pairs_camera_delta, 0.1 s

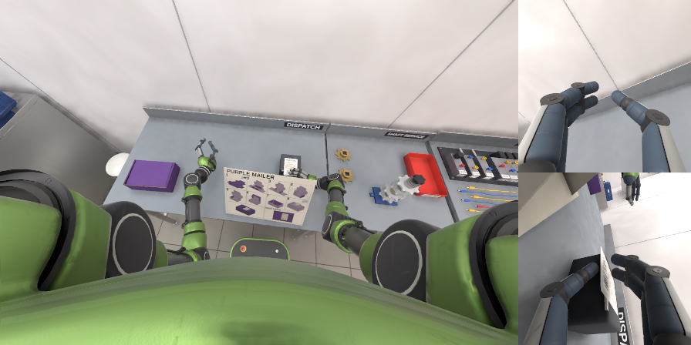R 183 10 981, -89 -38 25, 2 -59 -81, 17, tips 0 -17 145, 12 17 146, -12 16 147. L -268 -151 883, -13 -93 33, 78 11 62, 18, tips 0 18 145, 12 -17 146, -12 -16 146. Base. Camera 962, 0 -44 -90

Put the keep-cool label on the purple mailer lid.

R: position x=+0 y=+0 z=+0 grip=-9 thumb thumb_x=+0 thumb_y=+5 thumb_z=+0 index index_x=+0 index_y=-4 index_z=+0 middle middle_x=+0 middle_y=-5 middle_z=+0 | L: position x=+0 y=+0 z=+0 grip=+1 thumb thumb_x=+0 thumb_y=+0 thumb_z=+0 index index_x=+0 index_y=+0 index_z=+0 middle middle_x=+0 middle_y=+0 middle_z=+0 | base forward=+0 left=+0 turn_left=+0.0
